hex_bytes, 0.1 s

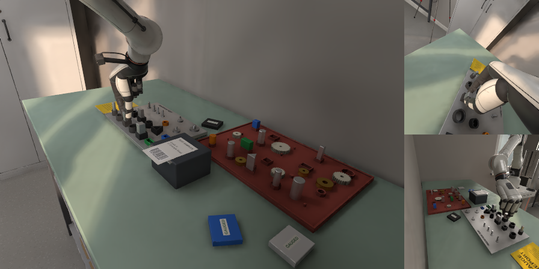R -248 332 780, 0 100 -1, -60 1 80, 2, tips 22 48 177, 23 80 178, 9 64 90, -15 60 79, -31 59 72. Base. Camera 394, 2 46 89, 100 -3 0

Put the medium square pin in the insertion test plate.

800800800800800800FFF7E67618327E889383E800800800800800800800800800800800800
